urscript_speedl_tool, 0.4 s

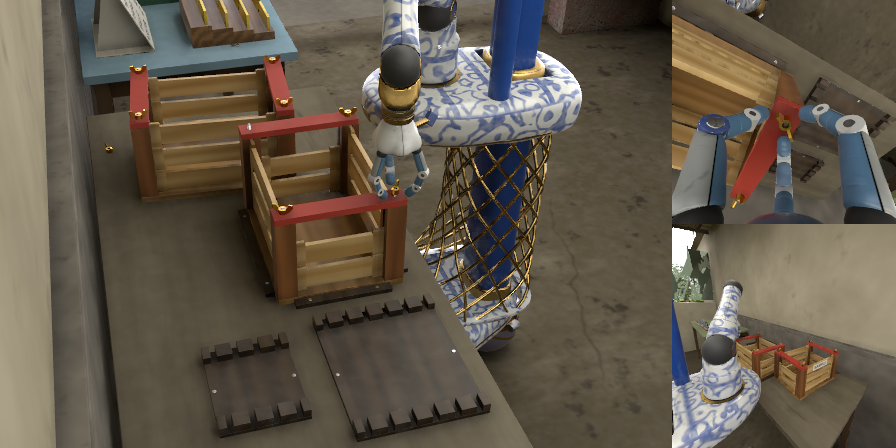R 112 945 1401, 0 100 -1, 20 0 -98, 40, tips 0 -28 147, 24 14 147, -25 14 146. Base. Camera 1953, 0 59 80, 100 0 0

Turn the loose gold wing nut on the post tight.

speedl(in_tool([-0.006, 0.021, -0.005, 0.02, 0.01, -0.08]), a=5)
rq_move(180)
set_thumb([0.000, 0.000, 0.000])
set_index([0.000, 0.000, 0.000])
set_middle([0.000, 0.000, 0.000])
set_base([0.000, 0.000, 0.000])
